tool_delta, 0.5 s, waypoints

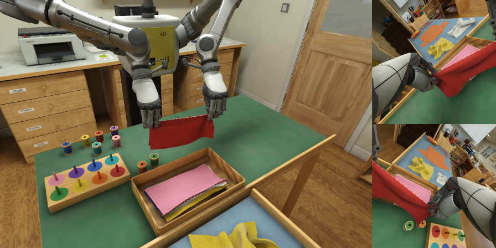R -93 386 583, 0 100 0, 33 0 -94, 0, tips 17 41 133, 26 53 135, 3 48 133, -11 50 131. L 101 386 661, 0 100 1, -34 -1 94, 0, tips 20 -56 129, 27 -67 135, 6 -56 137, -11 -55 131. Base. Camera 1360, 2 55 84, 100 -4 0

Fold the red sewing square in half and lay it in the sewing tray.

R471557505500500480500t504537480i492476487m502493496r500502501 L533481505500500480500t502475485i495523490m499516491r500501500 B500500500
